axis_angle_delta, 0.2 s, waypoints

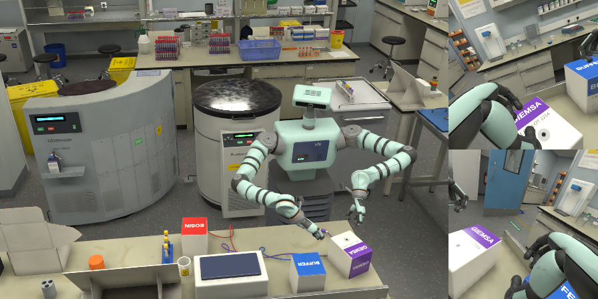R 599 -120 206, -16 44 -89, 88 47 7, 19, tips 14 17 90, 14 62 92, 5 36 62. L 538 58 205, 16 -44 -88, -98 -18 -8, 19, tips 14 -17 90, 14 -62 92, 5 -37 62. Base. Camera 1905 -676 1427, -86 11 -50, 13 99 -1

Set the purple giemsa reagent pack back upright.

right position: 0.0 -0.1 0.0; rotation: 0.97 0.25 0.00 0.1; thumb: 0.0 0.0 0.0; index: 0.0 0.0 0.0; middle: 0.0 0.0 0.0
left position: 0.0 -0.1 0.0; rotation: 0.99 0.12 0.05 0.2; gripper: 1.9; thumb: 0.0 0.0 0.0; index: 0.0 0.0 0.0; middle: 0.0 0.0 0.0
base: 0.1 3.8 -0.1
